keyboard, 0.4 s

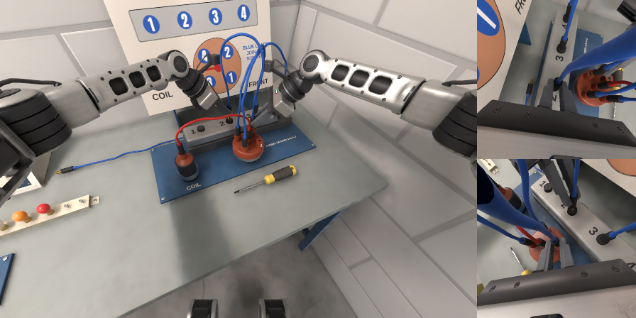R 52 366 452, -62 79 6, 10 0 99, 13. L -38 370 507, 57 79 25, 40 0 -91, 13. Base. Head 0 50. Camera 1295, 0 77 64, 100 0 0

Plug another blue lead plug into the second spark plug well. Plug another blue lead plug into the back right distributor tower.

R> a1 f11 w1 x13 L> a1 f11 x13
